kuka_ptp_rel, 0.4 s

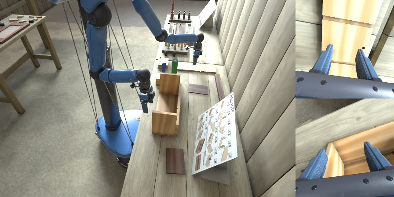R joints 6 -20 130 0 -103 -6, 329 -242 160, 12 -1 -99, 0 100 -1, 80. L joints 32 24 63 0 -87 -22, 502 478 67, 0 0 -100, -17 99 0, 50. Torso joints 757. Base. Camera 597 -993 993, -24 68 -69, 94 34 -1

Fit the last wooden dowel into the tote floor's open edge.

R: PTP_REL {A1 0.10, A2 0.01, A3 -0.03, A4 0.03, A5 0.02, A6 -0.09}
L: PTP_REL {A1 -0.02, A2 2.13, A3 -10.87, A4 -0.02, A5 8.75, A6 0.06}
